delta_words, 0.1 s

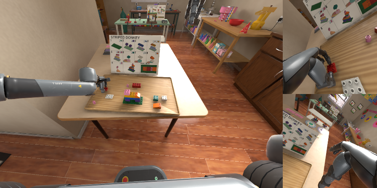R 214 72 525, 0 100 0, 26 0 97, 96, tips 17 -13 122, 29 106 123, 6 107 125, -18 107 121. L -264 468 488, 1 100 1, 19 1 -98, 14, tips 17 -24 108, 26 -65 110, 6 -44 69, -13 -40 61. Base. Camera 1224, 0 73 68, 100 0 0

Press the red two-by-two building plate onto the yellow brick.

R right 1t500500500 L right 39 up 25 near 17 cw 1 close 14t501493497i499508497m500500497r500500497 B500500500
